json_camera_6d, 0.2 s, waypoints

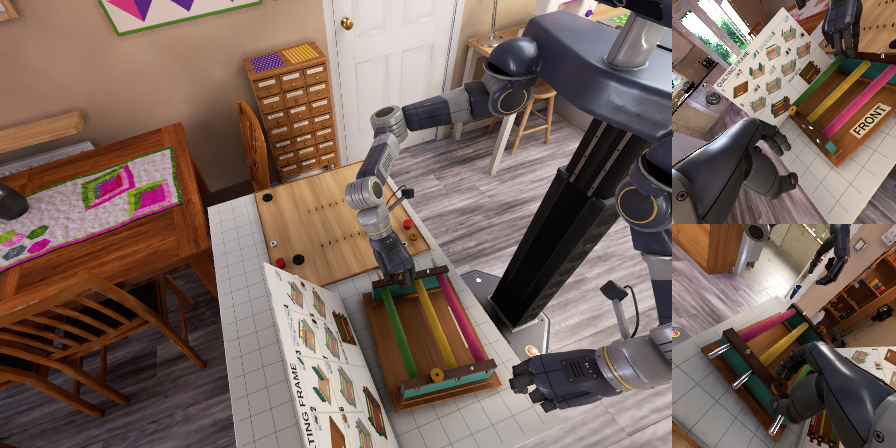R 157 127 835, 12 63 77, 49 64 -59, 30, tips 15 24 124, 24 69 125, 6 69 125, -10 41 64, -22 40 58. L 355 281 588, 10 64 76, 99 -6 -8, 32, tips 15 -23 124, 23 -70 125, 6 -70 125, -10 -40 66, -22 -39 60. Base. Camera 1715, -10 -64 -76
{"right": {"position": [0.157, 0.127, 0.835], "rotation": [0.861, -0.452, 0.234, 0.495, 0.636, -0.592], "gripper": 0.030, "thumb": [0.015, 0.024, 0.124], "index": [0.024, 0.069, 0.125], "middle": [0.006, 0.069, 0.125], "ring": [-0.010, 0.041, 0.064], "little": [-0.022, 0.040, 0.058]}, "left": {"position": [0.355, 0.281, 0.588], "rotation": [0.008, -0.765, 0.644, 0.995, -0.060, -0.084], "gripper": 0.032, "thumb": [0.015, -0.023, 0.124], "index": [0.023, -0.070, 0.125], "middle": [0.006, -0.070, 0.125], "ring": [-0.010, -0.040, 0.066], "little": [-0.022, -0.039, 0.060]}, "base": [0.000, 0.000, 0.000]}

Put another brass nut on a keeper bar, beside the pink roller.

{"right": {"position": [0.155, 0.117, 0.824], "rotation": [0.861, -0.452, 0.234, 0.495, 0.635, -0.593], "gripper": 0.037, "thumb": [0.015, 0.020, 0.124], "index": [0.024, 0.072, 0.125], "middle": [0.006, 0.072, 0.125], "ring": [-0.010, 0.041, 0.065], "little": [-0.022, 0.040, 0.059]}, "left": {"position": [0.355, 0.281, 0.588], "rotation": [0.008, -0.765, 0.644, 0.995, -0.060, -0.084], "gripper": 0.032, "thumb": [0.015, -0.023, 0.124], "index": [0.023, -0.070, 0.125], "middle": [0.006, -0.070, 0.125], "ring": [-0.010, -0.040, 0.066], "little": [-0.021, -0.039, 0.060]}, "base": [0.000, 0.000, 0.000]}
